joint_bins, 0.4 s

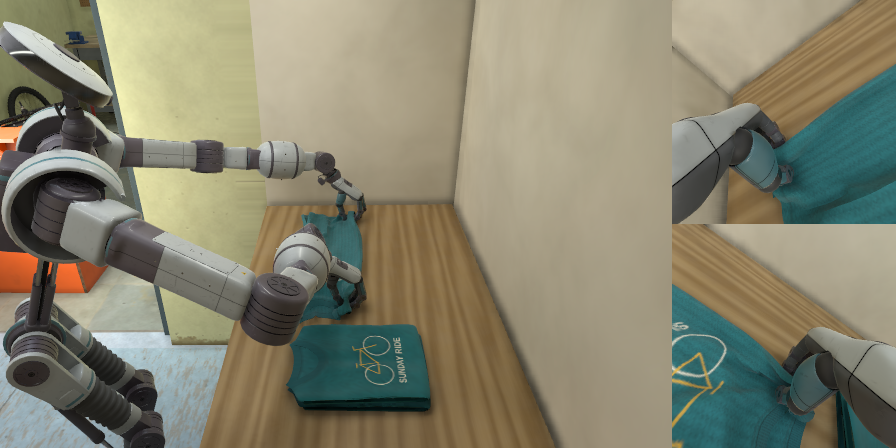R joints 85 43 -90 105 33 -81 97, 714 -165 21, -4 3 -100, 89 -45 -5, 11, tips 22 46 150, 29 75 153, 6 79 153. L joints 87 28 -68 37 84 -48 -27, 973 325 21, -5 3 -100, -89 45 6, 20, tips 21 -40 152, 30 -81 154, 6 -82 154. Torso joints 498. Base. Camera 163 -1316 994, 36 80 -48, 91 -42 -1

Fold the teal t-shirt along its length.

127 128 128 130 129 126 128 0 129 139 123 128 120 126 128 122 126 127 132 127 135 126 128 132 0 130 109 121 127 141 123 128 136 125 128 128 128 128
